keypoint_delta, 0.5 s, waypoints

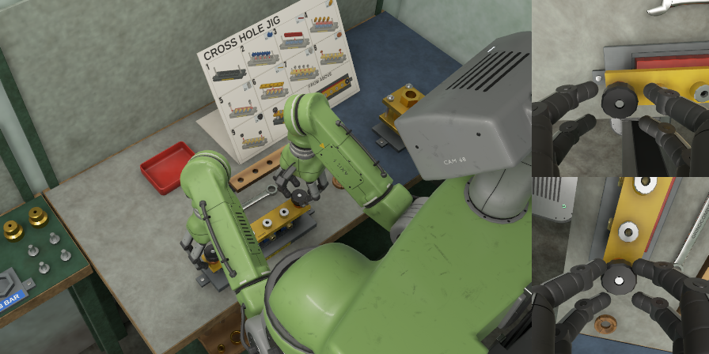R 85 1106 808, -1 100 0, -83 -1 56, 23, tips 20 -20 146, 18 19 146, -18 19 146, -18 -18 146. L -98 1109 658, 0 100 0, 83 1 56, 42, tips 18 29 147, 18 -29 147, -18 -32 147, -18 27 146. Base. Camera 1210, 1 79 61, 100 -1 0

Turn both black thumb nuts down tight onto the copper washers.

R496430539515500490487500509t498492500i500508500m500509501r500489500 L462431512496501497503501502t500499500i500501500m500504500r500501500 B500500500
